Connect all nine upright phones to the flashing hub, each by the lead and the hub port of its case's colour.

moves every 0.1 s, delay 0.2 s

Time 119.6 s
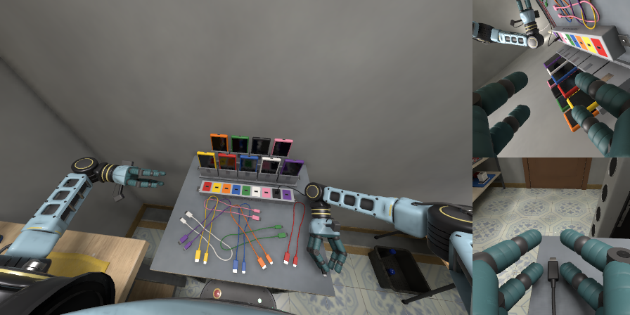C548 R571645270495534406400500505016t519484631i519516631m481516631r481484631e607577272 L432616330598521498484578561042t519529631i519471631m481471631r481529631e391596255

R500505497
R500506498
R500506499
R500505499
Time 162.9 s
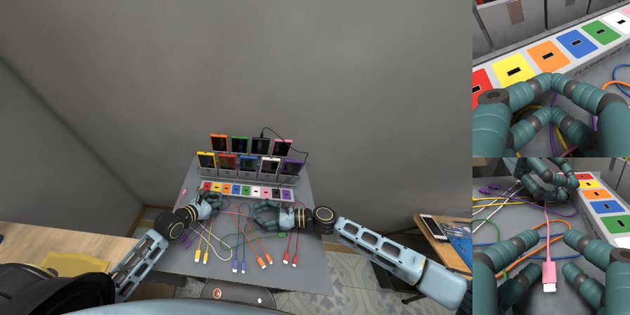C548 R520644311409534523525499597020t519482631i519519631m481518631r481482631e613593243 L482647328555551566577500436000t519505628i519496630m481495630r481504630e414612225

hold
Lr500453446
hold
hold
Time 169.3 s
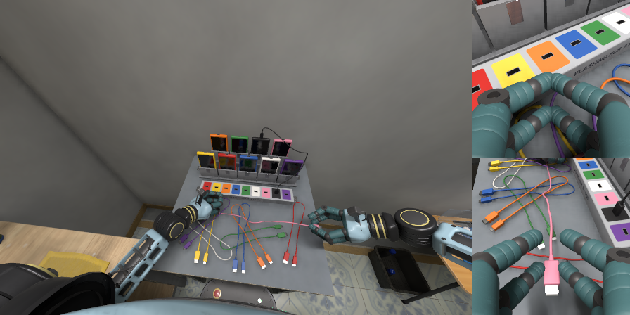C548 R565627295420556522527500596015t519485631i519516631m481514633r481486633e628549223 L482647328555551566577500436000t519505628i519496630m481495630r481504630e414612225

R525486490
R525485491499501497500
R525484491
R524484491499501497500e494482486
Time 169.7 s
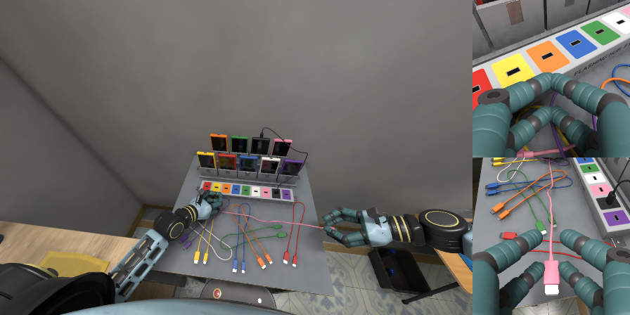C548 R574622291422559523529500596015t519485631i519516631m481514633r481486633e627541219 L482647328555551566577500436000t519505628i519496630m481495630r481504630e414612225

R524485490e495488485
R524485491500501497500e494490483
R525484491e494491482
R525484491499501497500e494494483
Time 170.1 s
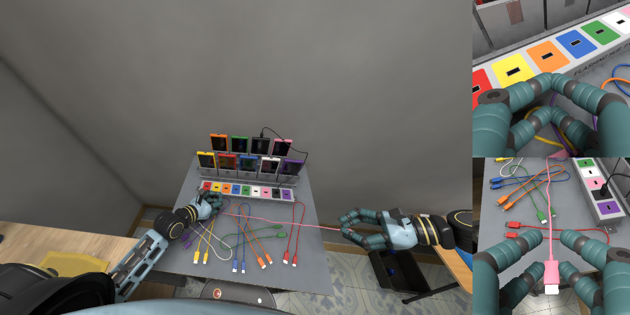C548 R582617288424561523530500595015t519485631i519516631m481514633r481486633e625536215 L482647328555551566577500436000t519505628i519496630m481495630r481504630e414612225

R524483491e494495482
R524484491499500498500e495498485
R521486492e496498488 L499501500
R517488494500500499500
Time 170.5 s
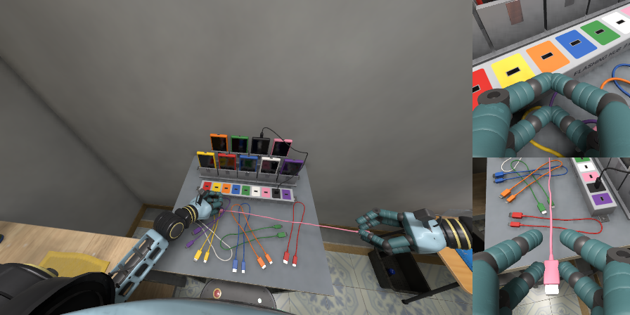C548 R591612286426563524531500595015t519485631i519516631m481514633r481486633e623534209 L482647328555551566577500436000t519505628i519496630m481496630r481504630e414612225

R511492496
R504496498
hold
hold
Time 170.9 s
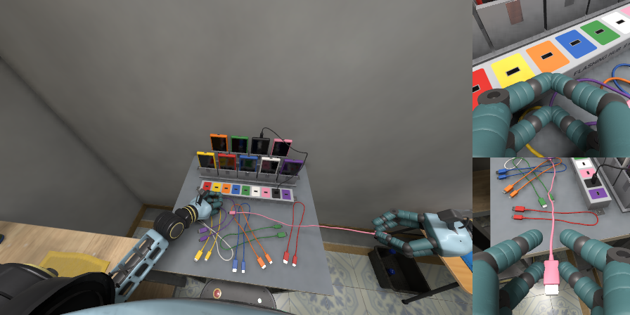C548 R597608284427564524531500595015t519485631i519516631m481514633r481486633e622534207 L482647328555552566577500436000t519505628i519496630m481496630r481504630e414612225

hold
hold
hold
R498500501
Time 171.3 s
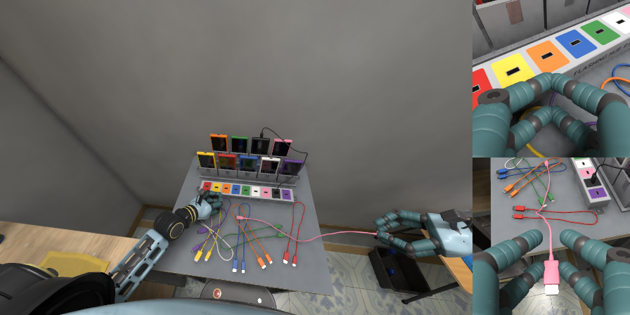C548 R597608284427564524531500595015t519485631i519516631m481514633r481486633e622534207 L482647328555552566577500436000t519505628i519496630m481496630r481504630e414612225

hold
hold
R498499500
hold
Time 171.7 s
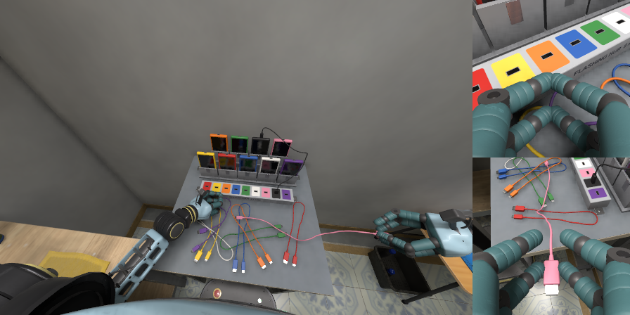C548 R597608284427564524531500595015t519485631i519516631m481514633r481486633e622534207 L482647328555552566577500436000t519505628i519496630m481496630r481504630e414612225

hold
R506489504499494500500 L498493499
R513479509499487500500 L497483498
R519469514500477502500 L496472496
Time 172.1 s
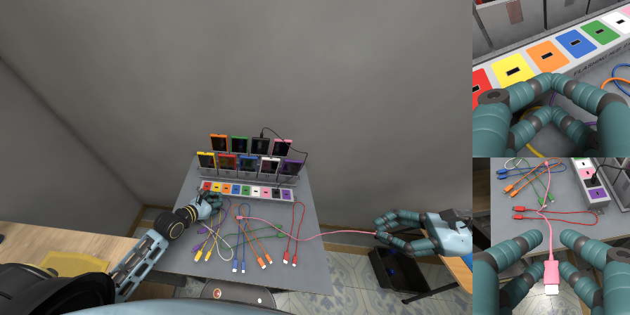C548 R596608284427564524531500595015t519485631i519516631m481514633r481486633e622534207 L482647328555552566577500436000t519505628i519496630m481496630r481504630e414612225

R520463517500470503500 L494465494
R517459521500468505500 L493461490
R509458525500471505500 L492461488
R488467530500481505500 L493467487t500468474i500545449m500545450r500455449
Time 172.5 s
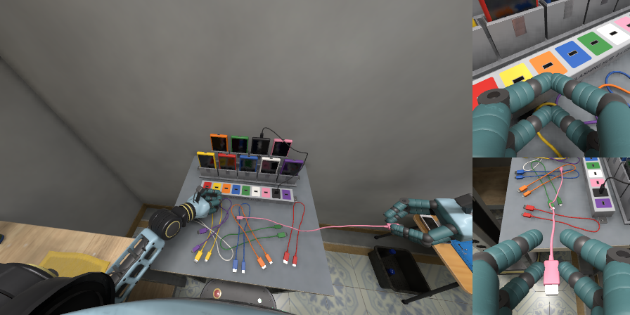C548 R603598288422562503505501600014t519485631i519516631m481514633r481486633e627544218 L480638326555552566577500436000t519505628i519496630m481496630r481504630e413610223

R466481534500490503500 L495475488t500472480i500541459m500541460r500459459
R449498533500496503500 L497485492t500477484i500536468m500536469r500464468
R442511529500499503500 L498493495t500482489i500530477m500529478r500470477
R442524522500500504500 Lt500488493i500522485m500521485r500478485
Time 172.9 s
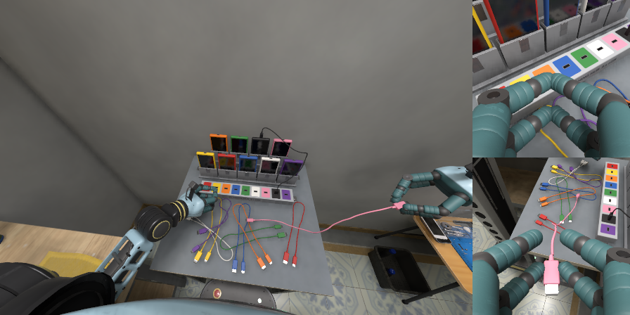C548 R598588298420559486483501599014t519485631i519516631m481514633r481486633e628556232 L479628322555552566577500436000t519505628i519496630m481496630r481504630e411608219

R444534514500501505500 Lt500494497i500513492m500512492r500487492
R449543504500501506500 Lt500501500i500503498m500503498r500497498
R454549496500501507500 Lt500502500i500500499m500500499r500500499
R460553487499501507500 Lt500502500i500500499r500500499
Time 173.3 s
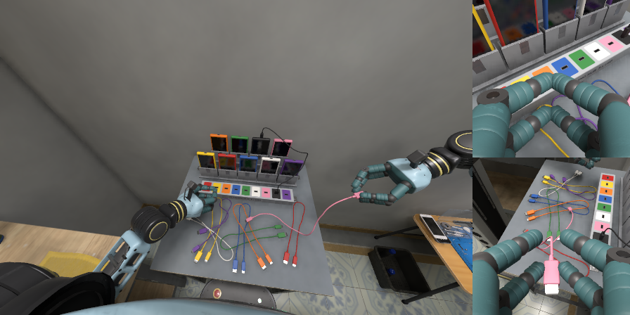C548 R580596305418555485482501598014t519485631i519516631m481514633r481486633e627563237 L479627321555552566577500436000t519506629i519496630m481494630r481505630e411608219

R466556480499501507500 Lt500505501i500495501m500496501r500504501
R473558473499501506500
R479558468499501506500 Li500498501m500496501
R485557464499501506500 Lt500502501i500500501m500498501r500501501
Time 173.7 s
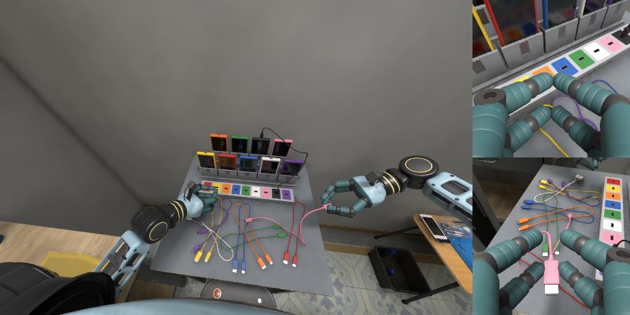C548 R567614302413548485483500598014t519485631i519516631m481514633r481486633e626568237 L479627321555552566577500436001t519511629i519493630m481492630r481508630e411608219

R490556461499501506500e498510491 Lt500500501m500500501r500499501
R496555460499501506500e497512492 Lt500504501i500498500m500497500r500502500
R501553461499501506500e496514494 Lt500487493i500521487m500521488r500478487
R504543469 Lt500472482i500540466m500540467r500460466
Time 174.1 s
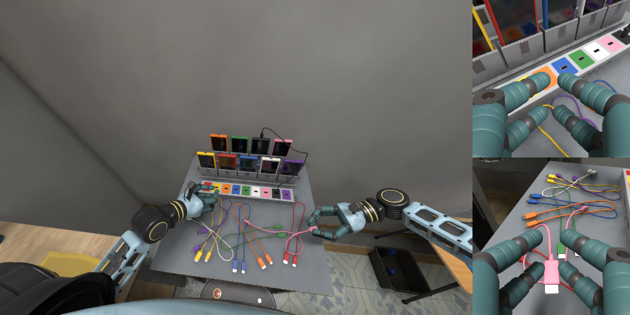C548 R562633290410541485484500599014t519485631i519516631m481514633r481486633e625572234 L479627322555552566577500436005t519513631i519492631m481489631r481509632e411608219

R504530480500500502500 Lt500464472i500545449m500546450r500455448
R502516490 Lt500471477i500538457m500541456r500459455
Lt500476483i500533467m500536466r500464465
Lt500482488i500528476m500530475r500470474
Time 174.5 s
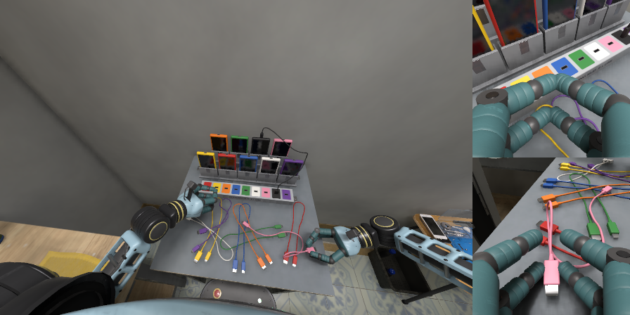C548 R563647281408536485484500599014t519485631i519516631m481514633r481486633e624576233 L479627322555552566577500436000t519508627i519499627m481495628r481503628e411608219

Lt500487492i500521483m500523482r500477481
Lt500493496i500513491m500515490r500484489
Lt500499499i500504497m500506496r500493495
Lt500505502i500494502m500497501r500503501
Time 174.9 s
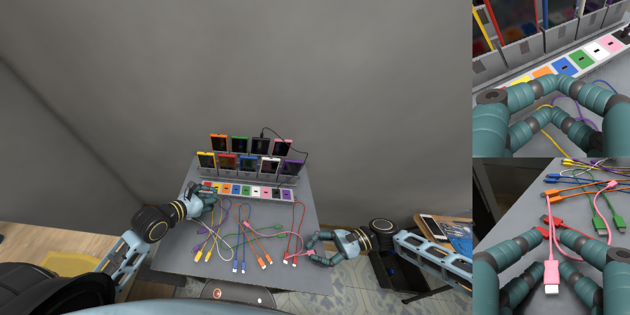C548 R563648280408536485484500599014t519485631i519516631m481514633r481486633e624577233 L479627322555552566577500436000t519509627i519499626m481494627r481504628e411608219

Lt500507503i500492503m500494502r500506502
hold
Lt500494497i500508495m500510495r500490494
Lt500476486i500531476m500532476r500468475
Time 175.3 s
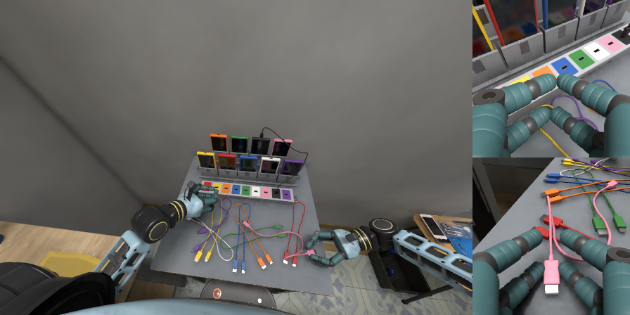C548 R563648280408536485484500599014t519485631i519516631m481514633r481486633e624577233 L479627322555552566577500436004t519515629i519494628m481490628r481508629e411608219

Lt500465474i500543454m500544455r500457454
Lt500472479i500535462m500539460r500462460
Lt500478485i500529473m500533470r500467470
Lt500483490i500523481m500527478r500473478
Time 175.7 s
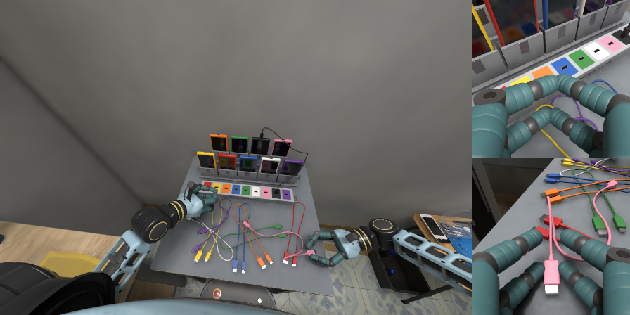C548 R563648280408536485484500599014t519485631i519516631m481514633r481486633e624577233 L479627322555552566577500436000t519510627i519500624m481494626r481504626e411608219

Lt500489494i500516488m500520486r500480486
Lt500494497i500508494m500512492r500488492
R500500499 Lt500501501i500499500m500503498r500497498
Lt500507503i500491504m500494502r500506502
Lt500508503i500490505m500493503r500507503
Lt500501500i500499500m500501499r500499499
Lt500481490i500524482m500526482r500474482
Lt500467477i500540459m500542460r500459459
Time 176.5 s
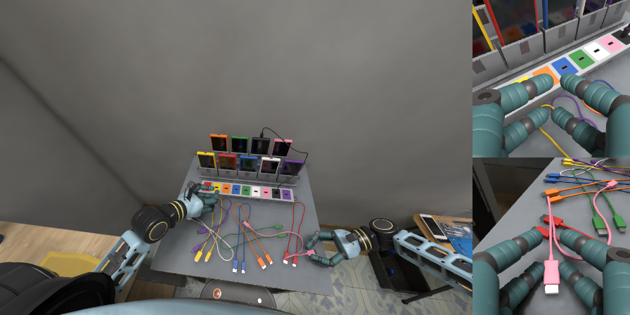C548 R563648280408536485484500599014t519485631i519516631m481514633r481486633e624577233 L479627322555552566577500436008t519517629i519492628m481489628r481509628e411608219

Lt500470477i500537459m500539458r500462458
Lt500477484i500529472m500534468r500467468
Lt500482489i500522482m500528477r500473477
Lt500488493i500515489m500521484r500480484
Lt500493497i500508495m500514491r500487491
Lt500499500i500501500m500506497r500494497
Lt500504503i500493505m500498502r500503502
Lt500508504i500488506m500493504r500507504
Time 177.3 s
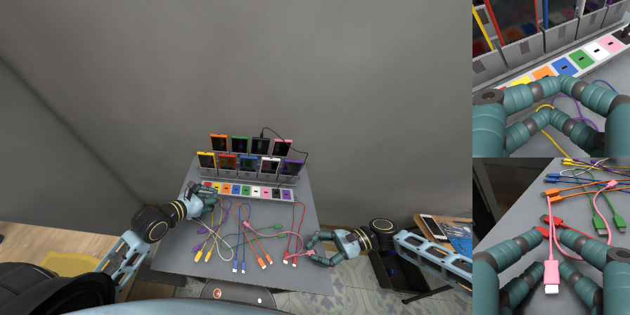C548 R563648280408536485484500599014t519485631i519516631m481514633r481486633e624577233 L479627322555552566577500436000t519511627i519500622m481493625r481504625e411608219

Li500490505
Lt500491496i500510494m500513493r500487493
Lt500473484i500534473m500535473r500466473
Lt500464472i500543453m500544453r500457453
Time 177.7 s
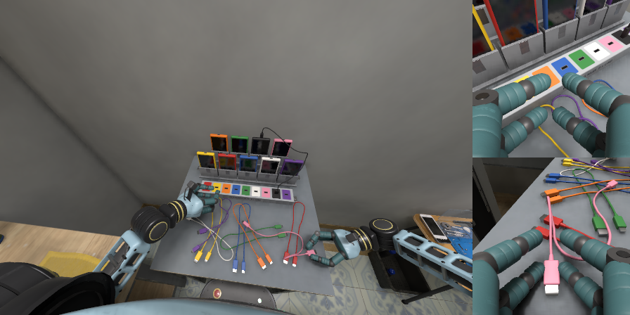C548 R563648280408536485484500599014t519485631i519516631m481514633r481486633e624577233 L479627322555552566577500436007t519516630i519493627m481490628r481508628e411608219

Lt500473480i500534465m500538461r500463461
Lt500478485i500527475m500533470r500468470
Lt500483490i500520483m500527478r500474478
Lt500489494i500514490m500520486r500481486
Lt500495498i500506496m500512492r500488492
Lt500501501i500498501m500504498r500497498
Lt500506504i500490506m500495503r500505503
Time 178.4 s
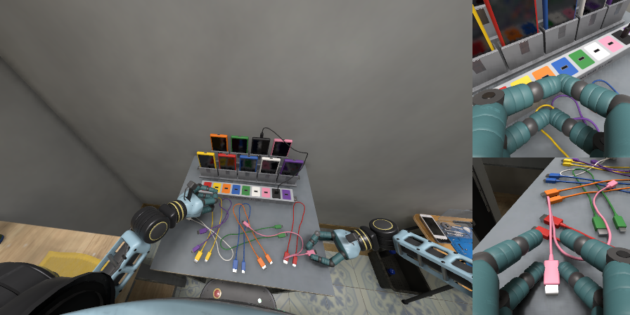C548 R563648280408536485484500599014t519485631i519516631m481514633r481486633e624577233 L479627322555552566577500436000t519511627i519501622m481493626r481504625e411608219

Lt500507504i500489506m500493504r500507504
Lm500494503
Lt500488495i500514492m500516491r500484491
Lt500471481i500536470m500537469r500464469
Lt500464471i500543453m500544452r500457452
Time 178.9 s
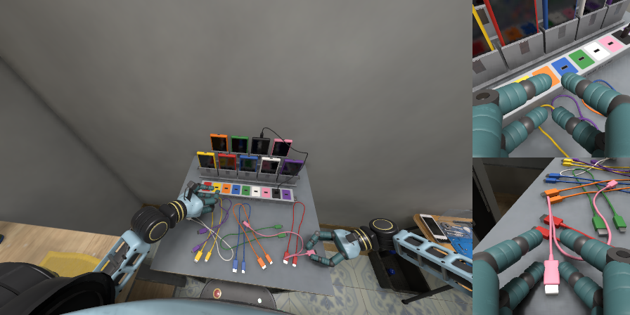C548 R563648280408536485484500599014t519485631i519516631m481514633r481486633e624577233 L479627322555552566577500436010t519517631i519491628m481488629r481510629e411608219

Lt500473479i500534464m500539460r500463460
Lt500478484i500527474m500533469r500468469
Lt500483489i500520483m500528477r500474477
Lt500488494i500514490m500521485r500480485
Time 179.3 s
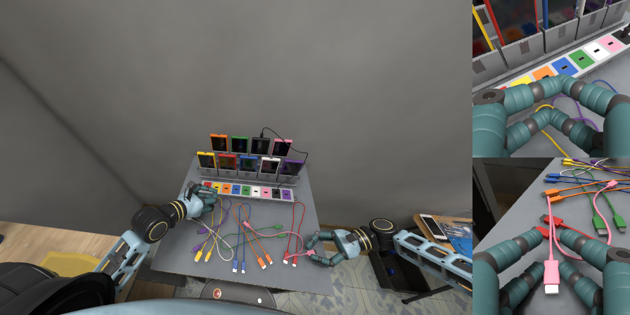C548 R563648280408536485484500599014t519485631i519516631m481514633r481486633e624577233 L479627322555552566577500436000t519511627i519501622m481494626r481504625e411608219

Lt500494498i500506496m500513492r500488492
Lt500500501i500498501m500505498r500496498
Lt500505503i500490505m500496502r500504502
Lt500507503i500488506m500493503r500507503
Lt500506503m500494503r500506503
Lt500489495i500514493m500516492r500485492
Lt500472482i500536471m500537470r500464470
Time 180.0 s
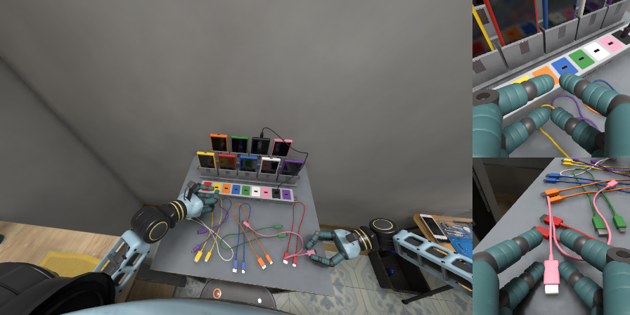C548 R563648280408536485484500599014t519485631i519516631m481514633r481486633e624577233 L479627322555552566577500436009t519517630i519491627m481489628r481509628e411608219

Lt500464472i500543454m500544453r500457453
Lt500473479i500534464m500538460r500462460
Lt500478485i500527475m500533469r500467469
Lt500483489i500520483m500528477r500473477
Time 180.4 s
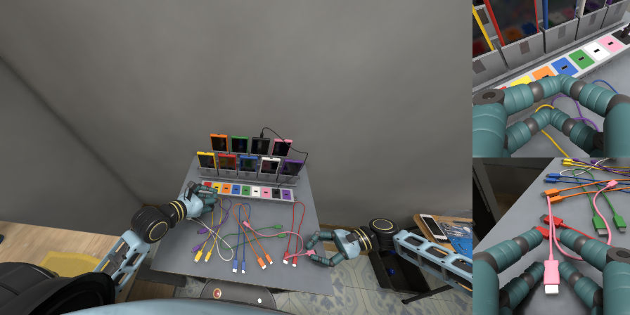C548 R563648280408536485484500599014t519485631i519516631m481514633r481486633e624577233 L479627322555552566577500436000t519511627i519501622m481494626r481504625e411608219

Lt500488494i500514490m500521485r500480485
Lt500494497i500506495m500513491r500488491
Lt500500501i500498501m500505497r500496498
Lt500506503i500491505m500496502r500504502
Lt500508504i500488506m500493504r500507504
Lt500506503i500490505m500494503
Lt500488495i500513492m500516491r500485491
Lt500471482i500536471m500537470r500464470
Lt500464472i500543454m500544453r500457453
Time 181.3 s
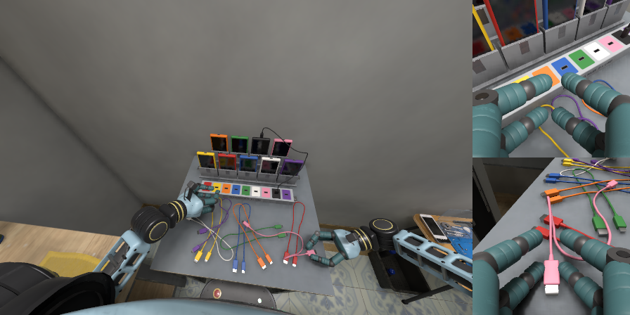C548 R563648280408536485484500599014t519485631i519516631m481514633r481486633e624577233 L479627322555552566577500436010t519518631i519491627m481488629r481510628e411608219

Lt500473478i500534464m500539459r500462459
Lt500477484i500527475m500534469r500467469
Lt500482489i500520483m500528477r500473477
Lt500487493i500514489m500522484r500480484
Lt500493497i500507495m500514491r500487491
Lt500499500i500499500m500506496r500495497
Lt500505503i500491505m500497502r500503502
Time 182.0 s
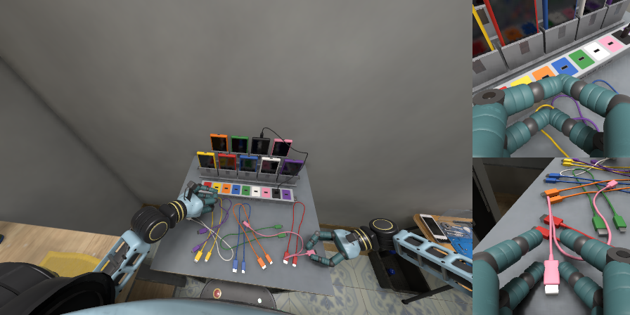C548 R563648280408536485484500599014t519485631i519516631m481514633r481486633e624577233 L479627322555552566577500436000t519511627i519501622m481493626r481504625e411608219

Lt500508504i500488507m500493504r500507504
Lt500506503
Lt500486493i500517490m500520488r500481488
Lt500469479i500538466m500539465r500462465
Lt500465472i500542454m500543453r500458454
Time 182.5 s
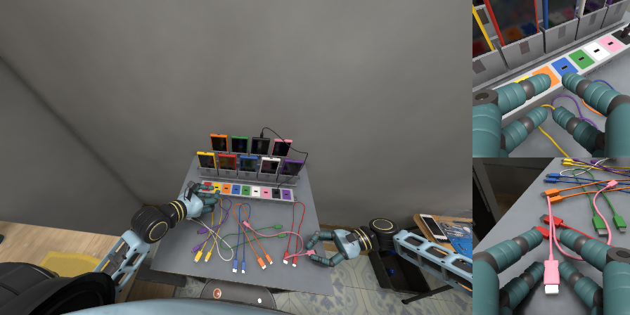C548 R563648280408536485484500599014t519485631i519516631m481514633r481486633e624577233 L479627322555552566577500436005t519515630i519494627m481491628r481507627e411608219

Lt500474480i500533466m500538461r500463462
Lt500479486i500526477m500532471r500469472
Lt500484490i500519484m500527478r500475479
Lt500489495i500512491m500520486r500482487
Lt500495498i500505496m500512492r500489493
Lt500501501i500497502m500503498r500498499
Lt500507504i500489506m500494503r500506504
Lt500507504i500488506m500493503r500508504
